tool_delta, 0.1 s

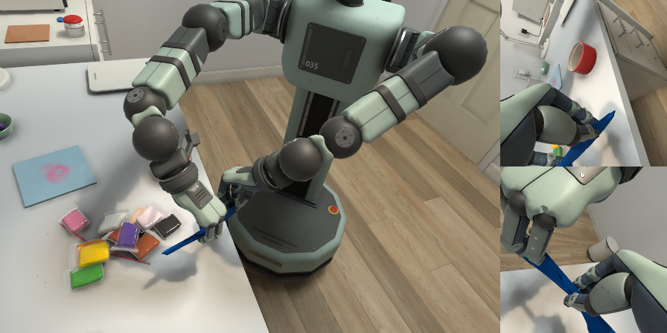R -18 525 355, 1 100 0, 84 0 -55, 3, tips 13 27 106, 18 43 106, 3 42 106, -11 40 103. L 27 535 426, -16 97 -20, 78 0 -62, 0, tips 9 -31 105, 18 -39 105, 5 -39 104, -10 -38 102. Camera 623, 8 70 71, 99 -11 0

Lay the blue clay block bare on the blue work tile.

R500500500500500500497t501524491i498488495m501494497r500499499 L500500500500500500500t505482492i499504497m498497499r499494501
